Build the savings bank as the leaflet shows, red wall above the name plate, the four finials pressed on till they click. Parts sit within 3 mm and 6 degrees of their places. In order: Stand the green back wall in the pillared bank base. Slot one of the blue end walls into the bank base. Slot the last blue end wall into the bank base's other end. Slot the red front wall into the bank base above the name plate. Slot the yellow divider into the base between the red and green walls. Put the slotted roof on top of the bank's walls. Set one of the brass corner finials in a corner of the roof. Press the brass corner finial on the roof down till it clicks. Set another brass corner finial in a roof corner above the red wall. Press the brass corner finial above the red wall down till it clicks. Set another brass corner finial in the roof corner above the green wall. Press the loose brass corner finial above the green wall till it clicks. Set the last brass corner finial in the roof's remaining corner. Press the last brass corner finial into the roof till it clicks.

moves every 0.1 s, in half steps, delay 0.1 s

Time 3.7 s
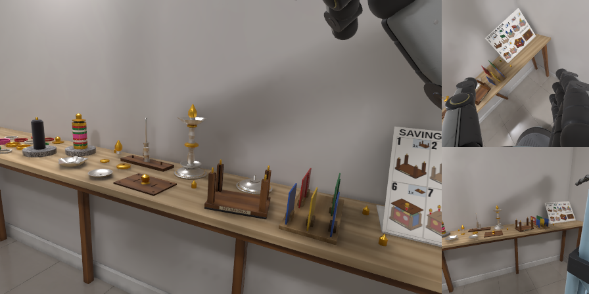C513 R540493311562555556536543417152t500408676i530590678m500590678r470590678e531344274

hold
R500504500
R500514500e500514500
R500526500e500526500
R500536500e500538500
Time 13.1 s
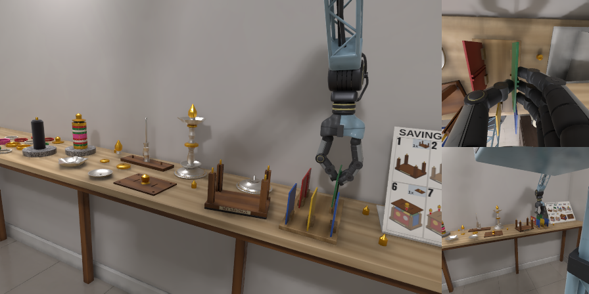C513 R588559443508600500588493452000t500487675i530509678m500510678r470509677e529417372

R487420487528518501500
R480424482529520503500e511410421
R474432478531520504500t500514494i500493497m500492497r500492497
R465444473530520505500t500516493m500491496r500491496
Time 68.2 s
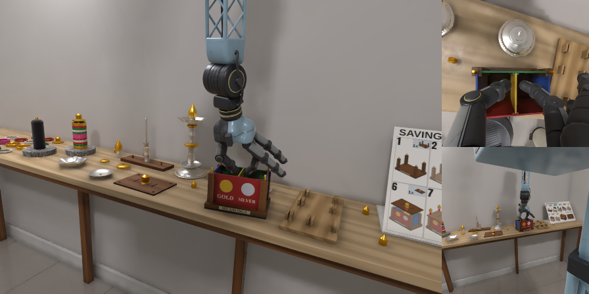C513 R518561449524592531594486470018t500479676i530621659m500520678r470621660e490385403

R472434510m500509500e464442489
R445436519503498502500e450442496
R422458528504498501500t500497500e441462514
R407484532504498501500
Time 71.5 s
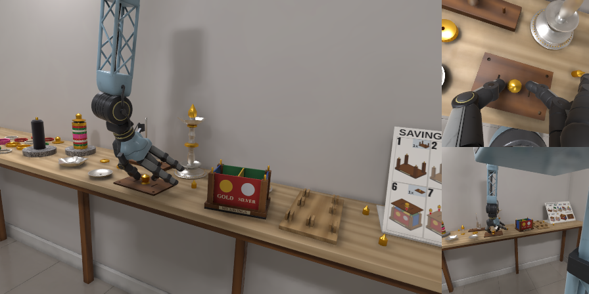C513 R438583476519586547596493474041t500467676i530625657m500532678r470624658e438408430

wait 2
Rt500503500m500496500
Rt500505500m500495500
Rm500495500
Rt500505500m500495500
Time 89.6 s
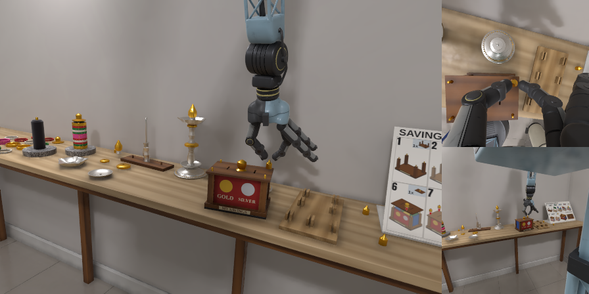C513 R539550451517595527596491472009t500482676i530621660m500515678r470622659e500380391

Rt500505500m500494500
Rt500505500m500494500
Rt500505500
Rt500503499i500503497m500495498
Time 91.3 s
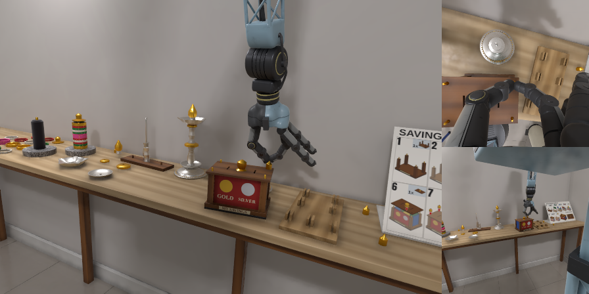C513 R539553451517594528595491472000t500487676i530619662m500505674r470617664e501382392

Rt500506498i500501499m500494501r500504497
hold
hold
R497526498t500505499i500503497m500497502
R497514498t500499499i500505496m500505503r500502498
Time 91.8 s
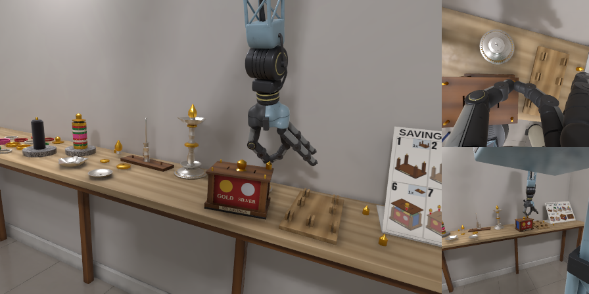C513 R539553451518594528595491472000t500487676i530618663m500505674r470620661e501382392

R497502498t500491500m500514503r500504497
R497492498t500489500m500517503r500504496
R498484499t500488501i500505496m500514502
R498484499t500494501i500504496m500507501
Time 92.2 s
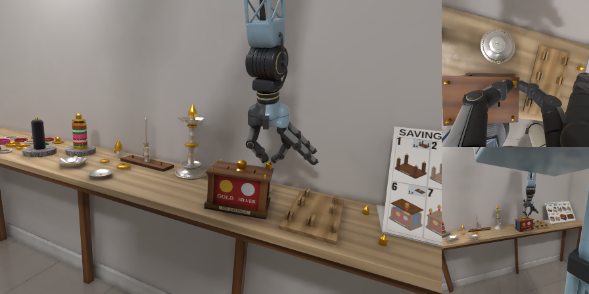C513 R539552451516595527596492472010t500482675i530621660m500515677r470624658e500381392

Rt500497500i500503497r500504496
hold
Rr500505496
Rr500505496
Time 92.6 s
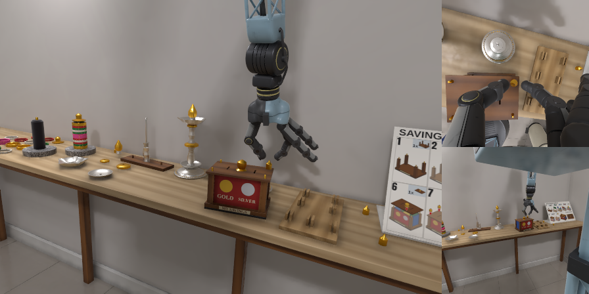C513 R539550451516595527596492472023t500476676i530624657m500522678r470621660e500380391

hold
Rr500501499
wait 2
R500484500t500498500m500503500
R505468496500502500500
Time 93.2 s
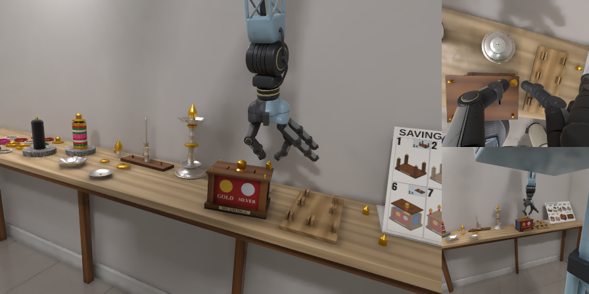C513 R539550451516595527596492472023t500475676i530625657m500522678r470624658e500380391

R525462480500510500500m500502500
R546466463500516500500
R566484450500520500500
R577508440500522500500
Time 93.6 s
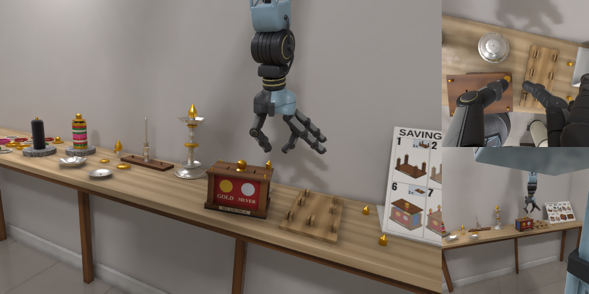C513 R544543447518595526593492465027t500474676i530625657m500524678r470624658e500374387

R581524438500524500500
R580530440500524500500
R577534440500524500500
R577536440500524500500
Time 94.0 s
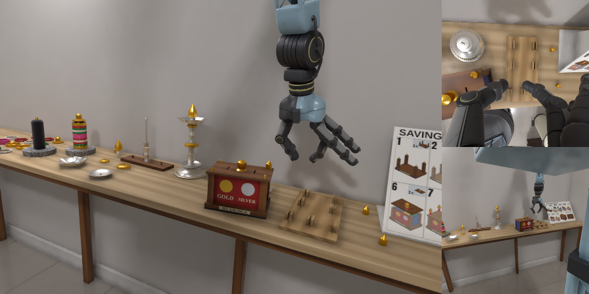C513 R561546434522595523586492450027t500474676i530625657m500524678r470624658e508378381

R576538442498524499500
R575540444499522497500
R573542443499522497500
R574542441500524500500
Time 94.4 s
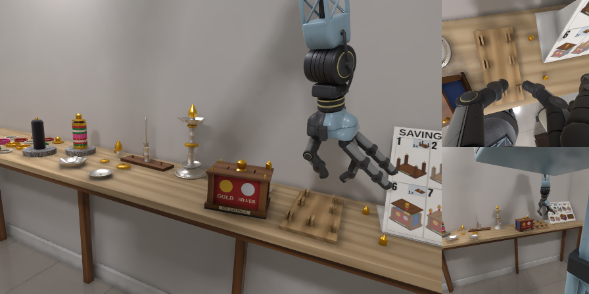C513 R578555422526595518576492435027t500474676i530625657m500524678r470624658e516386378

R574544446501524498500
R571546446499522497500
R561548451498520499500
R552544460498518499500
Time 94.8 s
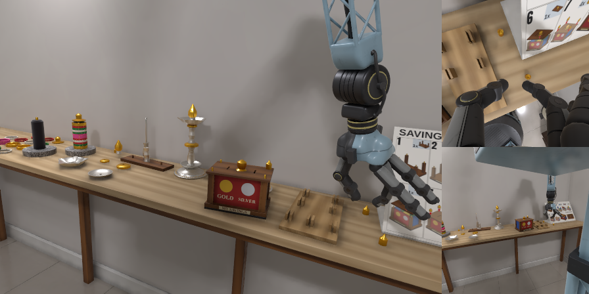C513 R594565409529595514563492423027t500474676i530625657m500524678r470624658e523398375

R535542472501512498500
R519536486501506498500
R507526493
R501518498498502499500
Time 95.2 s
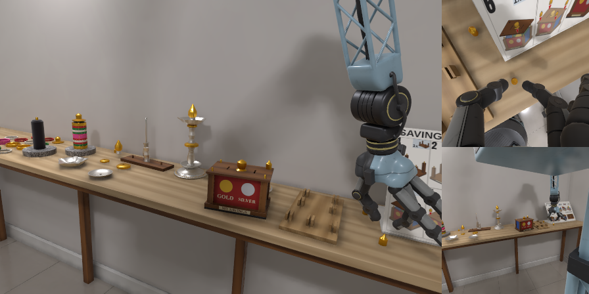C513 R603574403530595511556492417027t500474676i530625657m500524678r470624658e527408373

R500508500
hold
hold
hold
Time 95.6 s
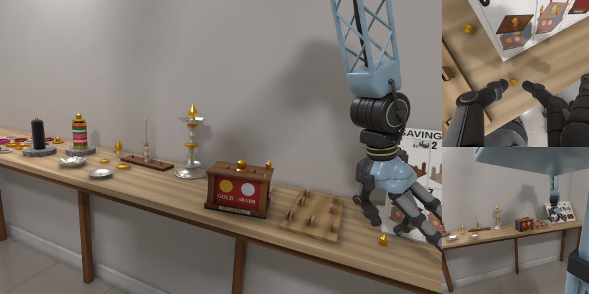C513 R603576402530595510555491417027t500474676i530625657m500524678r470624658e527411374

R497510501t500502499m500497499r500501499
R498522499t500507498i500496503m500489497r500499501
R498530499t500502499i500500501m500497499r500501499
R500532500t500507498i500496503m500490497r500499501
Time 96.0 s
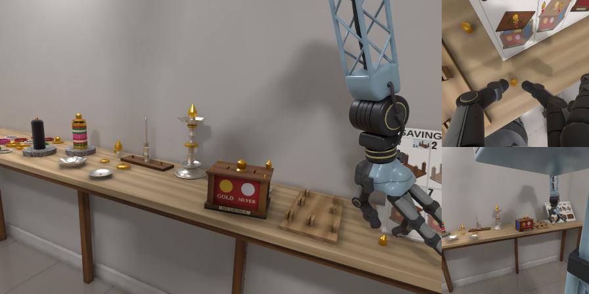C513 R603578402530595510555491417023t500475675i530624657m500522677r470623659e527413375

R500526500t500498501i500502498m500505501r500502498
R498522499
R500514500m500506502
R500510500i500502499r500503497
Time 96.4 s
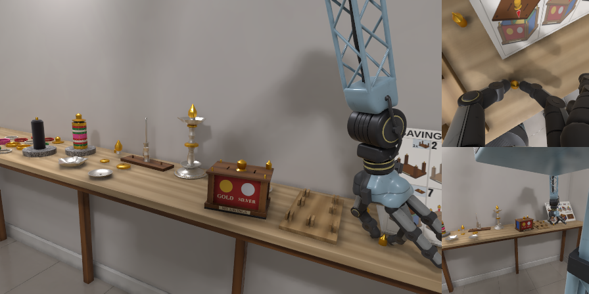C513 R603584402530595510555491417019t500477675i530623658m500520677r470622659e528418375

R500510500m500501501
Rt500496502
hold
Rt500495503
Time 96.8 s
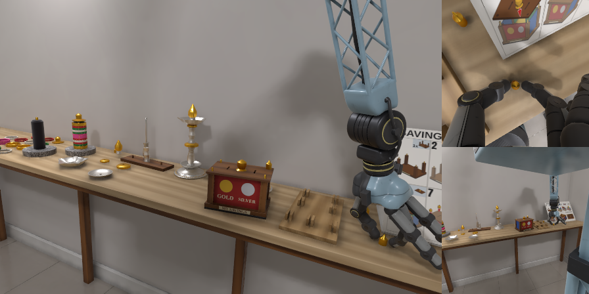C513 R602585403530595510555492417021t500478674i530625656m500523678r470622659e529419374

Rt500497502m500498500r500502498
R501506498t500501502m500495500
R501502498t500502501m500495500
Rt500503501m500495500r500503497
R503502499t500504501m500495500
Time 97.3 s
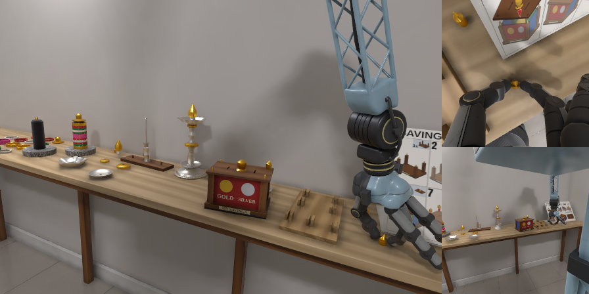C513 R602584403530595510555492417016t500479675i530625657m500519678r470621660e529418374

Rt500499500m500498499
R501500498t500502499i500499501m500494498r500503498
R501486498t500505498i500495504m500490496r500499501
R496468499500498500500t500507497i500491508m500488495r500494504
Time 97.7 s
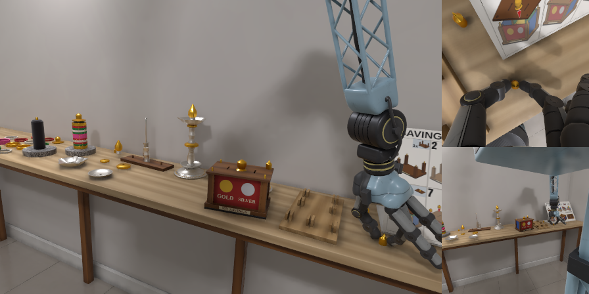C513 R603584402530595510555491417014t500480676i530625657m500517678r470622660e528418374

R473450509501490498500t500505498m500493497r500492506
R445442514500484500500t500504499i500492506m500496499r500492506
R424440525500478500500m500495499r500492505
R412444529500474500500t500505499i500496503m500493498r500492505
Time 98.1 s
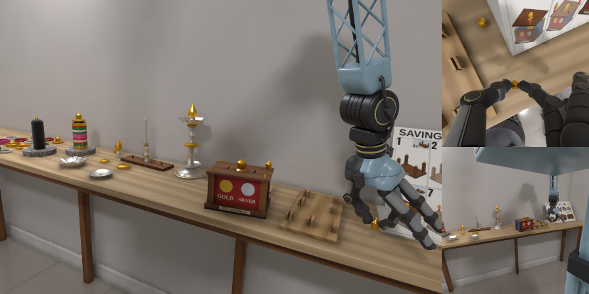C513 R595573405530595513562491422013t500480675i530615665m500517678r470614666e527407373

R408448528499474502500t500505498i500494504m500491497r500492505
R408450528499474502500t500506498i500492505m500490496r500492505
R405454531499474502500t500507498i500493504m500489496r500492505
R405456531499474502500t500507497i500494504m500488495r500492504
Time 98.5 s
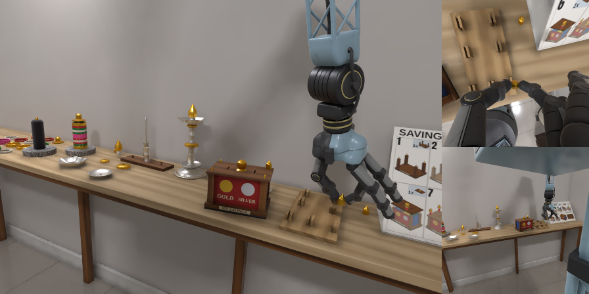C513 R572561412527595519578490438013t500481676i530606671m500517678r470603673e519388374

R405458531501474503500i500494503e467446507
R404458530501474503500i500494503r500496502e465448506
R403460532500472500500i500497502m500489496r500497501
R403462532500474500500i500496502r500497501
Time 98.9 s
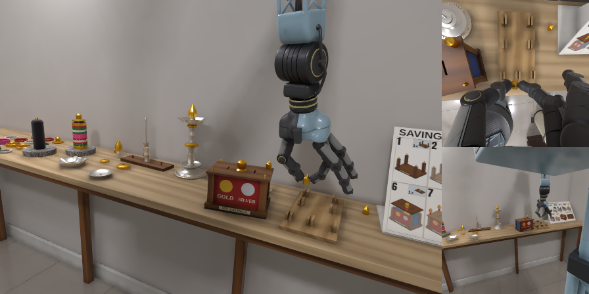C513 R554553418523595523587491452012t500481675i530600674m500516678r470597675e513379375

R409470529501476503500
R420480524501478503500i500499500
R440498518499482502500i500499500
R460514514499488502500t500506498i500498500m500491497
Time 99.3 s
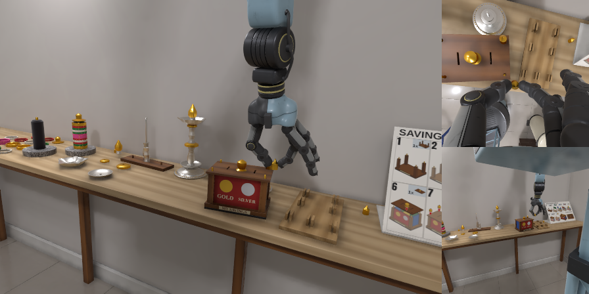C513 R535547424518594527594491468012t500481675i530598675m500516678r470594676e505371378

R481520507t500504499i500498500m500494498r500502500
R497518501t500503499i500504498m500495498r500506497
R501510498i500508496r500508496
Ri500509496r500508496
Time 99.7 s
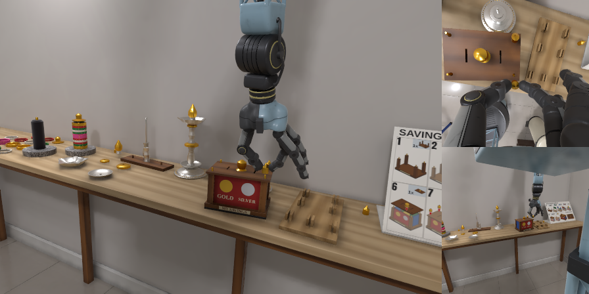C513 R532551425517595527595491472013t500480676i530598675m500517678r470598675e505373381

Ri500506497r500507496
hold
Ri500502498r500503498
hold
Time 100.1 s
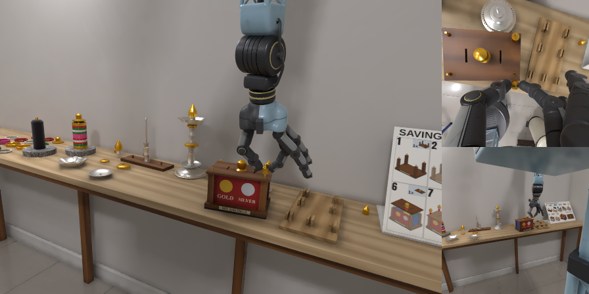C513 R531551425517595527595491471013t500480675i530605671m500517678r470605671e505373381

hold
R503502509
R507504519
R506506520497498501500
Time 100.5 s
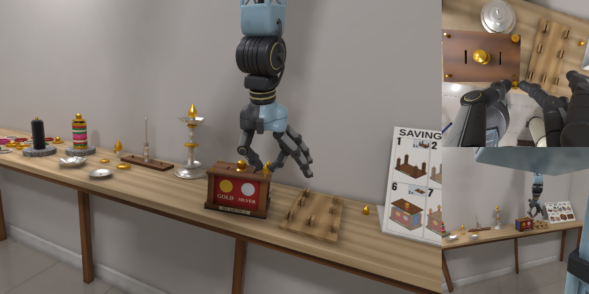C513 R532551426517595527595491471013t500480675i530606670m500517678r470606670e505374381

R505508518
R502510511
R499514504
R500514500
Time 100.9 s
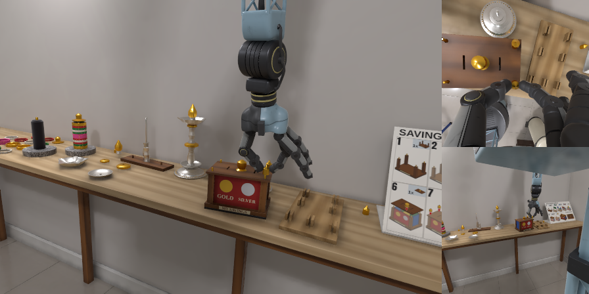C513 R533553429516595526596491472013t500480675i530606670m500517678r470606670e505376384

R500510500
R500506500
hold
hold
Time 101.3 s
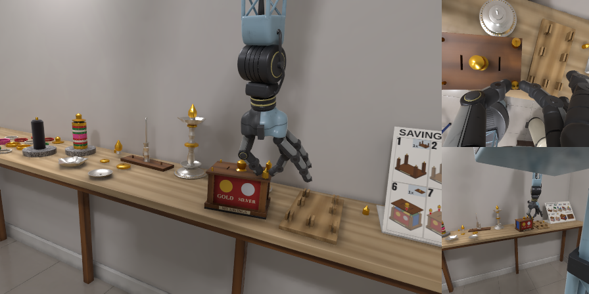C513 R533555429516595526596491472013t500480676i530606670m500517678r470606670e505378384

hold
R500498500t500502499m500498499
Rt500501500m500499500
R500496500t500499500m500501500
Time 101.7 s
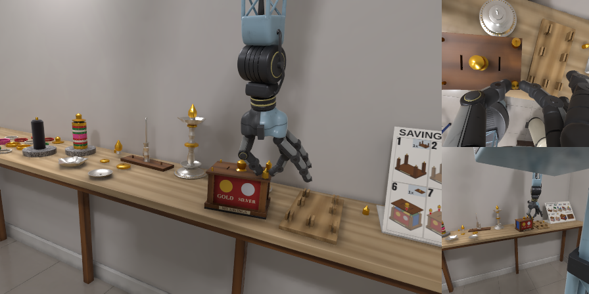C513 R533555429516595526596491472014t500480676i530606670m500517678r470606670e505378384

R500494500
R498486499t500498500m500501500
R498478499m500502500
R501476498503500499500t500497500i500506496m500504500r500506496
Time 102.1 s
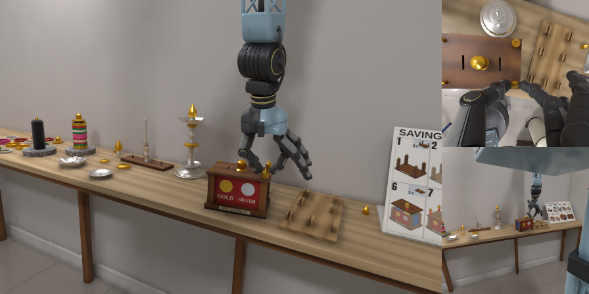C513 R533553429516595526596491472016t500479676i530606670m500518678r470606670e505377384

R501482498i500510493r500512492
R501490498502500501500i500511493r500513491
Ri500509494r500511492
Rt500499500i500506496r500508494
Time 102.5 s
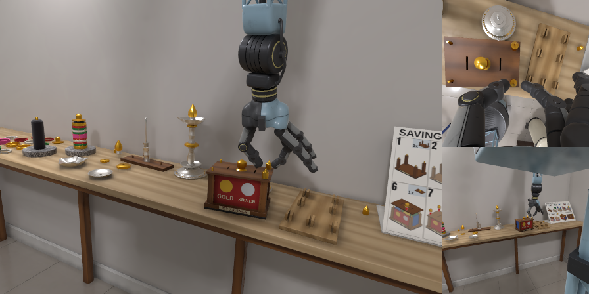C513 R533550429516595528596492472022t500476676i530617663m500522678r470619662e505373381

Ri500506495
Ri500506496
Rr500501499
hold
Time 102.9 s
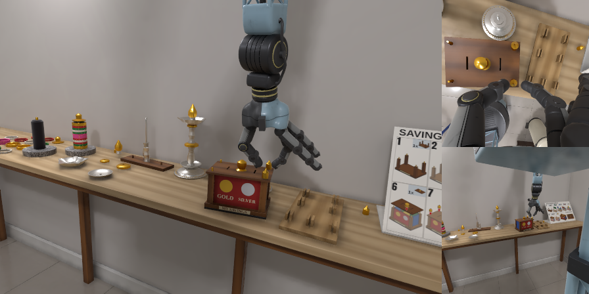C513 R533550429516595528596492472023t500476676i530624657m500522678r470624657e505373381

hold
Rt500503500m500496500
Rt500505500m500495500
Rm500495500
Rt500505500m500495500
Rt500505500m500495500
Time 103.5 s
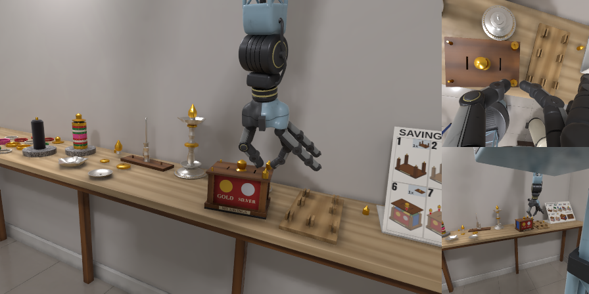C513 R533550429516595528596492472015t500479676i530624657m500518678r470623659e505373381

Rt500505500m500495500
Rt500505500m500494500
Rt500505500m500494500
Rt500505500m500494500
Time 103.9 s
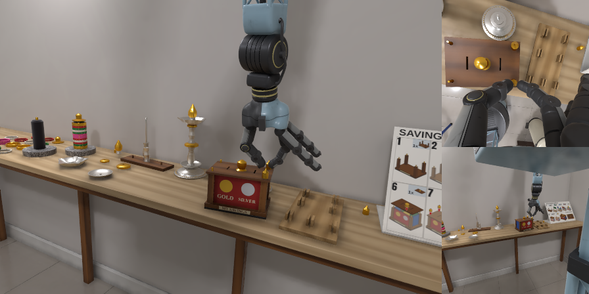C513 R533550429516595528596492472005t500484676i530624657m500512678r470623659e505373381

Rt500505500
R500502500t500503499m500494498
R500506500t500514494i500496503m500478489r500499501
R497510501t500510496i500493506m500483492r500490508
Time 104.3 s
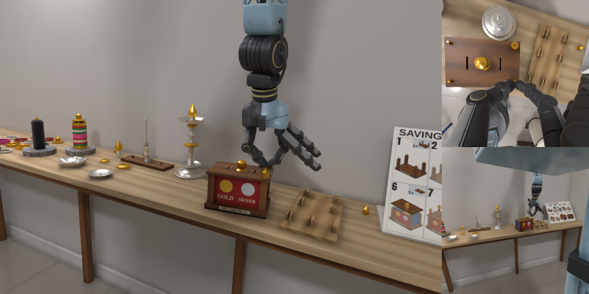C513 R533550429516595528596492472000t500488676i530624657m500508679r470623659e505374381

R497512501t500504498i500493506m500493497r500490508
R500514500t500503499i500492506m500494498
R500520500i500493505r500498501
R498526499i500497502r500502499
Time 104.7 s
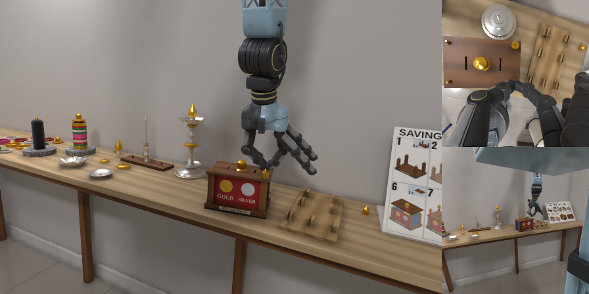C513 R533551429516595528596492472000t500491675i530617663m500504677r470614666e506375382

R498532499
R498538499i500502498r500502498
R498542499i500503498r500503498
R498544499
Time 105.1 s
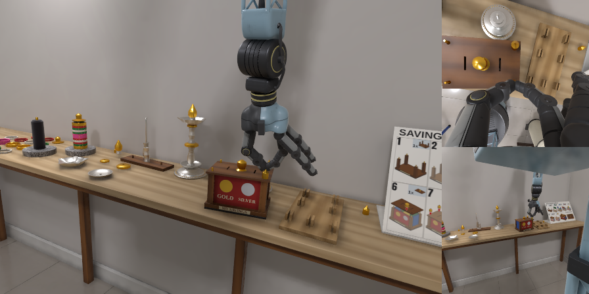C513 R533552429517594529596491472000t500490675i530614665m500505676r470615665e506376382

R498546499
Ri500501499r500501499
Rr500502498
hold
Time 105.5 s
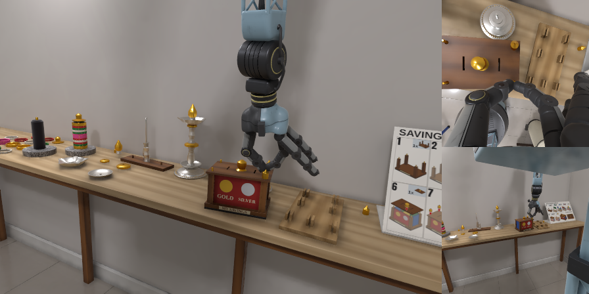C513 R533553429518594529596491472000t500487676i530617664m500504674r470618663e506376383

Rr500499500
hold
R496536499t500506498i500501499m500497502r500499501
R496524499t500499499i500504497m500505503r500503498
R496510499t500492500i500506495m500514504r500506495
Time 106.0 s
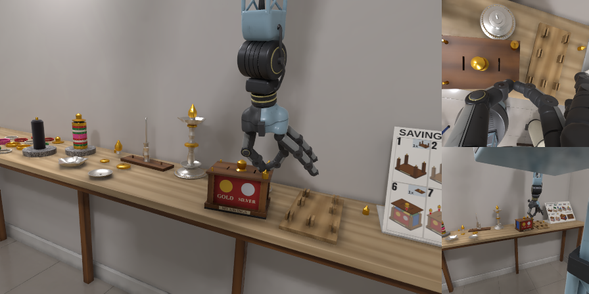C513 R533553429517594529596491472000t500486676i530617663m500504674r470618662e506376382

R497498501t500489500i500506495m500517504r500506495
R500484500t500489500m500515502
R501480498t500494500m500508501
R499488497m500503500
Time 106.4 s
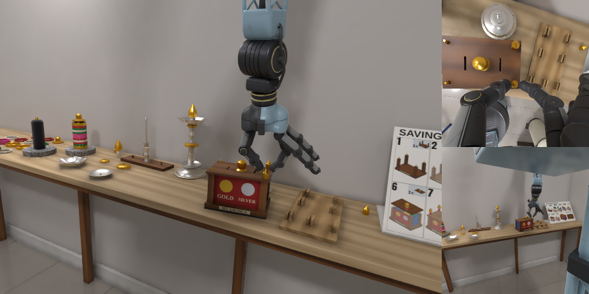C513 R533552429516595528596492472018t500478676i530623658m500520678r470624657e505375382

R500496500i500501499
hold
Rm500499500
hold
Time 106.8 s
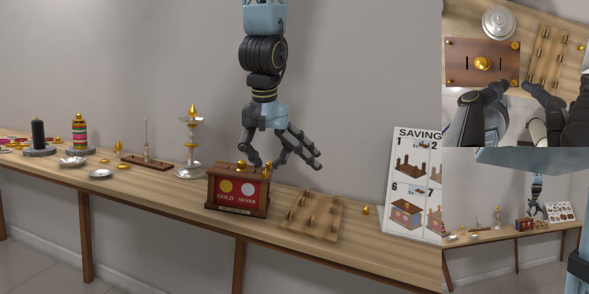C513 R533550429516595528596492472024t500476676i530624657m500523678r470625657e505373381

hold
R500500500
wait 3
R500488500t500498500m500503500
R501472498500502500500
R504456493500508500500t500498500
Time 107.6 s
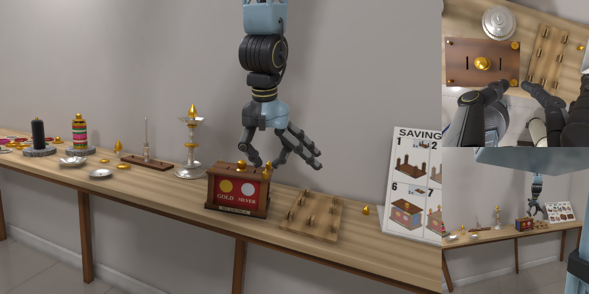C513 R533549429516595528596492472023t500475676i530625657m500522678r470625657e505373381

R509450487500514500500
R516456479500522500500
R520470473500530500500
R523482472500534500500
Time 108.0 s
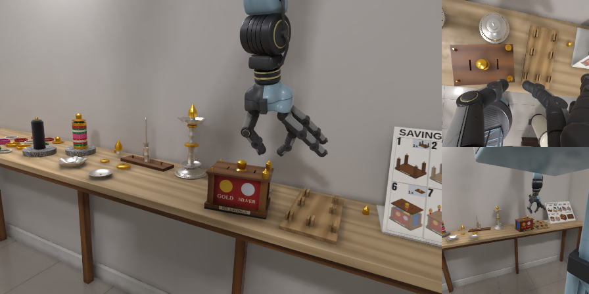C513 R535539426519595526592492462028t500474676i530625657m500525678r470625657e500364378

R524486470500534500500
R522486469497532501500
R522486469497532501500
R520486473498532499500
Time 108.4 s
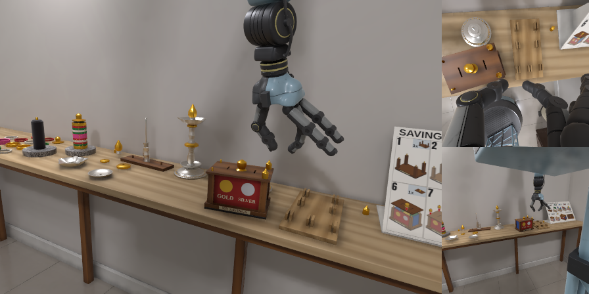C513 R540535420524595521580493440028t500474676i530625657m500525678r470625657e495361379

R520488473498532499500
R516490479500524500500
R510494488500514500500
R507498493
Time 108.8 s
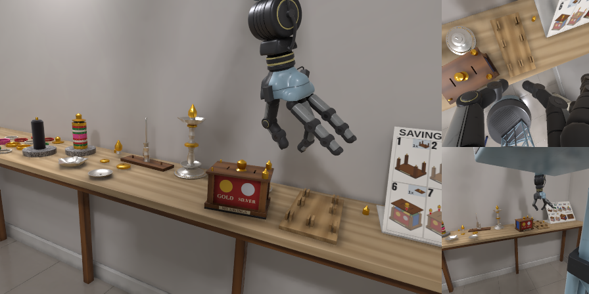C513 R544533414528595515565493424028t500474676i530625657m500525678r470625657e491359382

R501500498498502499500
hold
hold
B501500500
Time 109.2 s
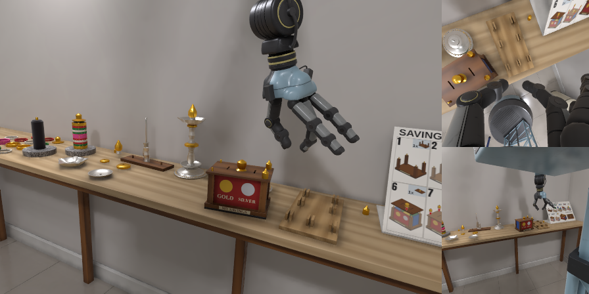C513 R545533413529595513562492422028t500474676i530625657m500525678r470625657e489359383

B508500500
B521500500
B535500500
B547500501
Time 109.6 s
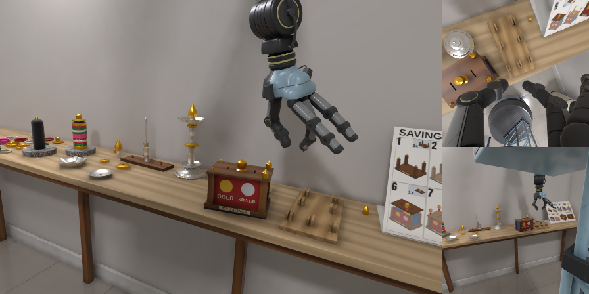C513 R545532416529595514562492422028t500474676i530625657m500525678r470625657e490359387

B555500501
B558500500
B557500500
B553500500
